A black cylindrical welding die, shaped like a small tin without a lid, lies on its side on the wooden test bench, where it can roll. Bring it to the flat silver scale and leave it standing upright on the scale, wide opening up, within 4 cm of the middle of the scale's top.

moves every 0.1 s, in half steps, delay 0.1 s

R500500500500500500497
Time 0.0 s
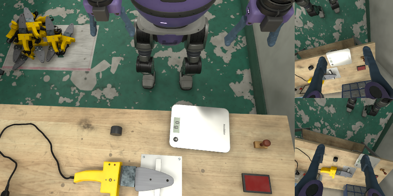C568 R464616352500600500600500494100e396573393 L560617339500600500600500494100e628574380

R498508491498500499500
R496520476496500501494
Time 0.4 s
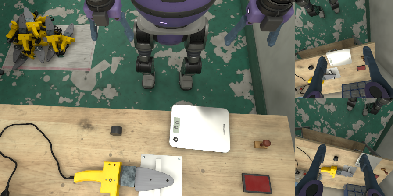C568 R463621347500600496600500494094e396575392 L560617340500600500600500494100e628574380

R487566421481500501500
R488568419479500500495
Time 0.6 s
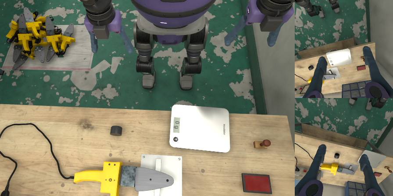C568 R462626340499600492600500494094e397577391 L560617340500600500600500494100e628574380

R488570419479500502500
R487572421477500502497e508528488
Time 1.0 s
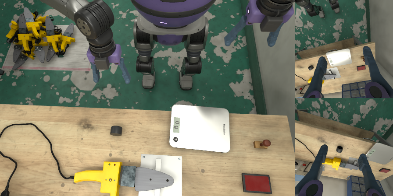C568 R460642323498597476600500494086e399584388 L560617339500600500600500494100e628574380

R490576426471500500500
R491578429470500502497
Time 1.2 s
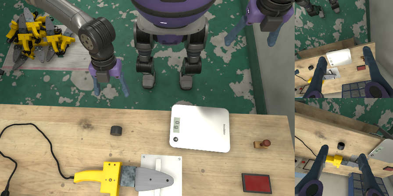C568 R458652312498593464600500494083e400590386 L560617339500600500600500494100e628574380

R492578435468500501500
R493574444468500501500
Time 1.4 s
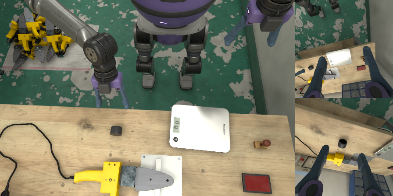C568 R457661305497589454600500494080e402595385 L560617339500600500600500494100e628574380

R497558460475498501500
R500538477485500500500
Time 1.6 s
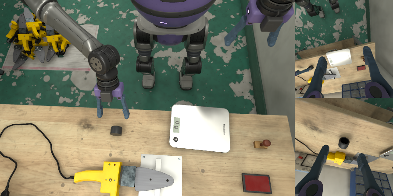C568 R457668300497584446600500495080e403600384 L560617339500600500600500494100e628574380

R499520489492500500500
R499508498496500501497
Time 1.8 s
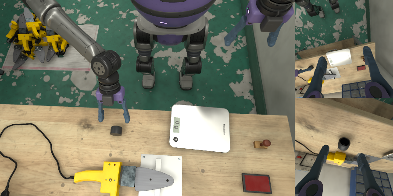C568 R457670299497582443600500494080e403601384 L560617339500600500600500494100e628574380

hold
hold
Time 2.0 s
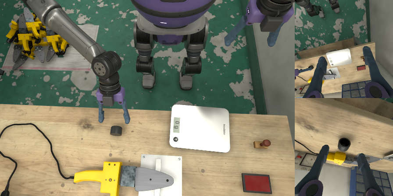C568 R457670299497582442600500494078e403602384 L560617339500600500600500494100e628574380

hold
hold
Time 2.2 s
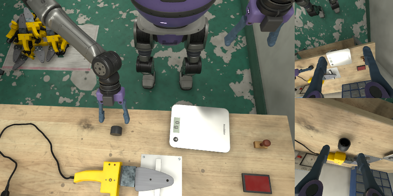C568 R457670299497582442600500494077e403602384 L560617339500600500600500494100e628574380

R500518492
R499538483
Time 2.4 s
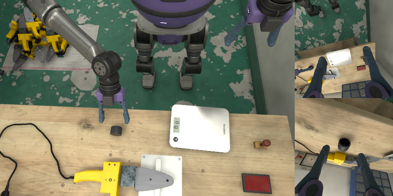C568 R457671299497582442600500494077e403602384 L560617340500600500600500494100e628574380

R500554479502498499500
R498554477502500499486
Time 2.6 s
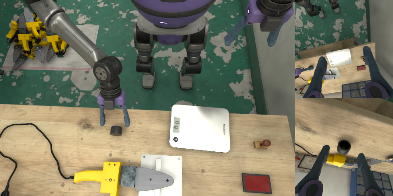C568 R456676297497582443600500494077e405604383 L560617340500600500600500494100e628574380

R499542481500500500500
R499524487
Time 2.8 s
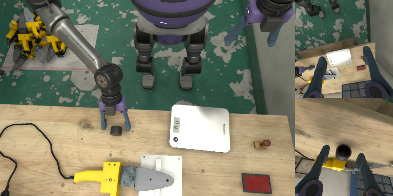C568 R456683294497582443600500495064e409608381 L560617339500600500600500494100e628574380

R499510496
hold
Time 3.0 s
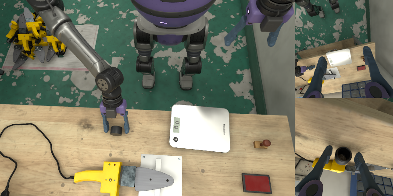C568 R456684293497582443600500495063e410609381 L560617339500600500600500494100e628574380

R500500500
R500500500500500500476
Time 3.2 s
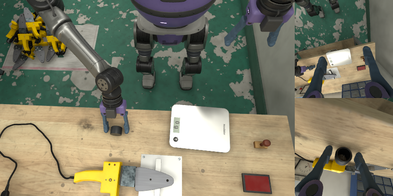C568 R456684293497582443600500495063e409609381 L560617340500600500600500494100e628574380

hold
hold
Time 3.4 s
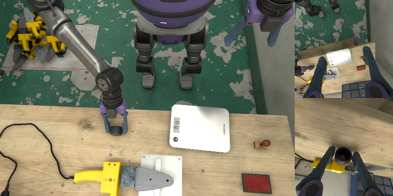C568 R456684293497582443600500495042e409609381 L560617339500600500600500494100e628574380

hold
hold
R500500500500500500497
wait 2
R502486501503504497500
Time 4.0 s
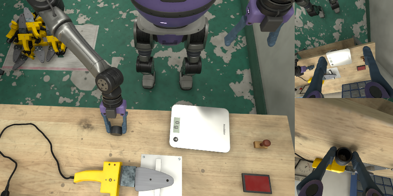C568 R456684293497582443600500495041e409609381 L560617339500600500600500494100e628574380

R506474500505508491500
R513468499509514484500
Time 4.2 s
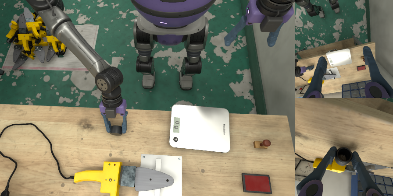C568 R457681293498583445600497492041e409608381 L560617339500600500600500494100e628574380

R516470502514520479500
R522470502515522477500
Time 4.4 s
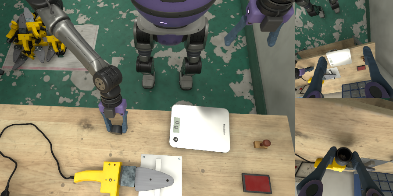C568 R459678293501586449598489484041e410607380 L560617340500600500600500494100e628574380

R529472502515522475500
R535474502515522475500
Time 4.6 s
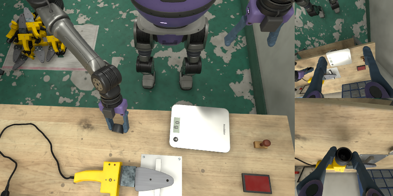C568 R461676293504588453596484477041e410606380 L560617339500600500600500494100e628574380

R539476503515524475500
R541478503515524475500
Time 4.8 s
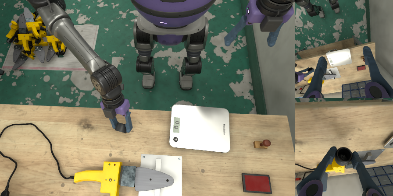C568 R465673294508590458592476468041e412606379 L560617339500600500600500494100e628574380

R545480503513522475500
R549484502513522475500
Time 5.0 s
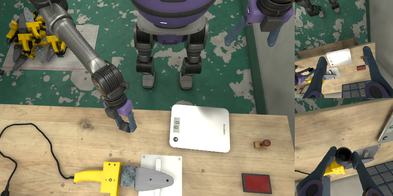C568 R469670294514592462585470458041e414606378 L560617339500600500600500494100e628574380

R551486502515524475500
R555486503515522475500
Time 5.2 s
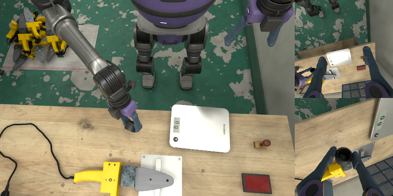C568 R475669294519592466578464449041e416606377 L560617339500600500600500494100e628574380

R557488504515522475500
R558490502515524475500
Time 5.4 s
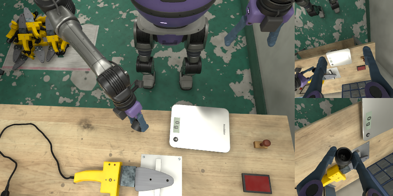C568 R483667295527592471567460438041e421608375 L560617339500600500600500494100e628574380

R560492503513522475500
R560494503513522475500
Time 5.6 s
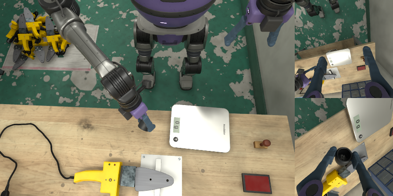C568 R488666295531591473560459431041e423608375 L560617339500600500600500494100e628574380

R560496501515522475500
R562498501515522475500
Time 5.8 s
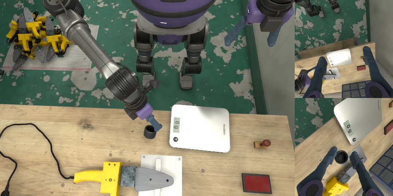C568 R495666295538589475550457424039e426610374 L560617340500600500600500494100e628574380

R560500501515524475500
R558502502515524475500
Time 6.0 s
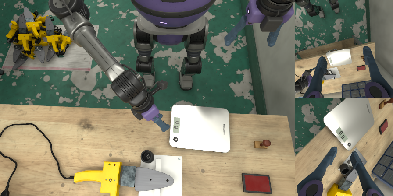C568 R503666295546586477535459416039e431612373 L560617339500600500600500494100e628574380

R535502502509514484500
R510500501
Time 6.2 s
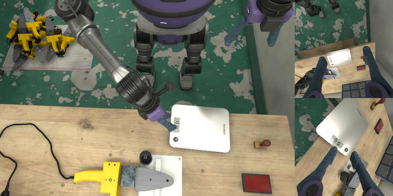C568 R508666296550584477527460412039e433614373 L560617339500600500600500494100e628574380

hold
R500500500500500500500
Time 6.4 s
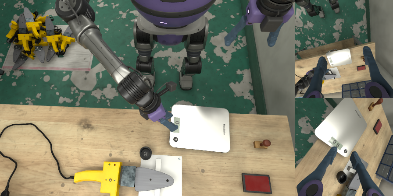C568 R508666296550583477527460412039e433614373 L560617340500600500600500494100e628574380

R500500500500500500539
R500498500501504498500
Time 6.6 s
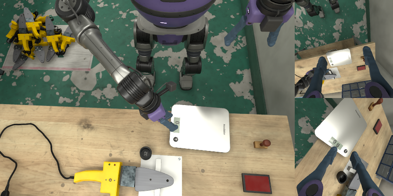C568 R508666296550583477527460412039e433614373 L560617339500600500600500494100e628574380

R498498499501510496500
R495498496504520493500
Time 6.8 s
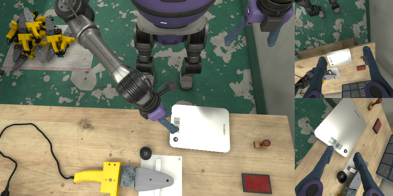C568 R508665295550583476523460411078e432614373 L560617339500600500600500494100e628574380

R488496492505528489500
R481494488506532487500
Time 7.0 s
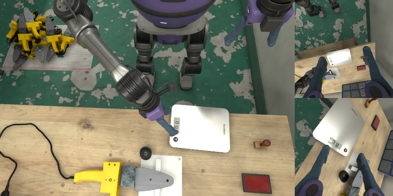C568 R506665295551581472512461409078e430614374 L560617339500600500600500494100e628574380

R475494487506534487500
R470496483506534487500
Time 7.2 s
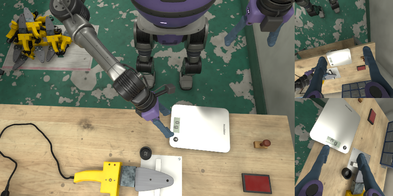C568 R505664293551580469502463407078e428614374 L560617339500600500600500494100e628574380

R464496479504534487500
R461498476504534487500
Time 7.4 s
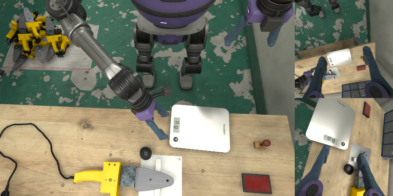C568 R500664291550578462484465408078e424614376 L560617339500600500600500494100e628574380

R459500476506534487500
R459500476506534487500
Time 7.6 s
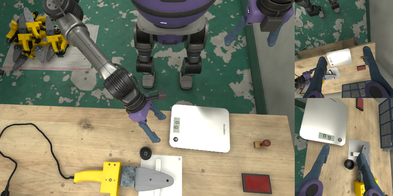C568 R495664288549576457470469410078e422615377 L560617340500600500600500494100e628574380

R457502475506534487500
R460504474506534487500
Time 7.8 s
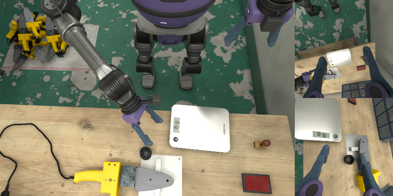C568 R491664285547575453457473414078e420615377 L560617339500600500600500494100e628574380

R464506473506536487500
R467510476506534487500
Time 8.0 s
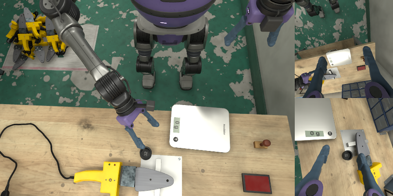C568 R487665282544573448444477420078e419615378 L560617339500600500600500494100e628574380

R471512477503534488500
R479514479503532488500
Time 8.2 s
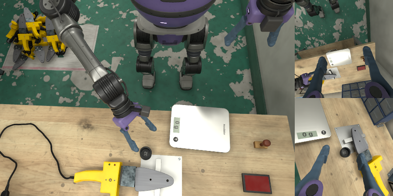C568 R484666280541573445436481426078e419616378 L560617339500600500600500494100e628574380

R488516484505530489500
R493516488504522493500
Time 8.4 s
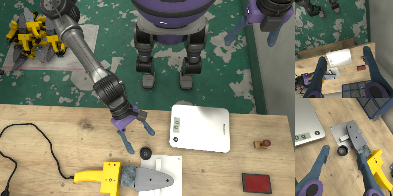C568 R482668278537572441425486436078e420617378 L560617339500600500600500494100e628574380

R498512491501514496500
R501508496
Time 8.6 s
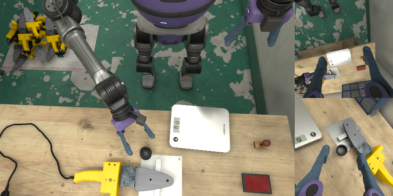C568 R481669277535572440421487439078e420617378 L560617339500600500600500494100e628574380

hold
R500500500500500500500
